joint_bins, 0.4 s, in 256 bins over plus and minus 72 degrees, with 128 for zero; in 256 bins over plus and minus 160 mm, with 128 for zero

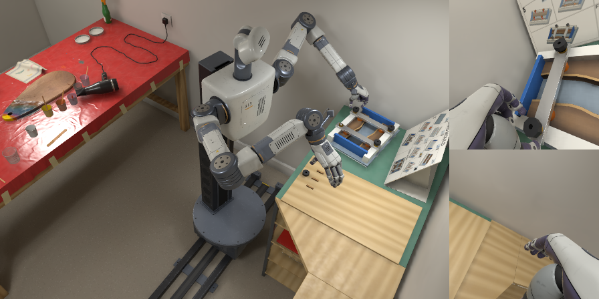R joints 103 30 -74 104 -110 97 -110, 551 -73 1222, 0 0 -100, 100 0 0, 96, tips 15 -12 123, 21 106 124, 4 106 125, -13 107 122, -28 104 102. L joints 65 118 -93 120 46 -48 78, 300 615 958, -1 0 -100, -62 -78 0, 29, tips 16 -16 124, 15 -77 125, 6 -44 69, -10 -41 61, -22 -40 56. Torso joints 740. Base. Camera 934 -936 2296, -49 46 -74, 68 73 1

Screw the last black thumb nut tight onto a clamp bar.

128 128 128 128 128 128 128 255 128 128 128 128 128 128 128 128 128 128 128 128 128 128 128 124 136 139 142 146 140 91 75 128 128 128 128 128 128 128 128 130 128 129 131 128 128 129 129 128 128 128
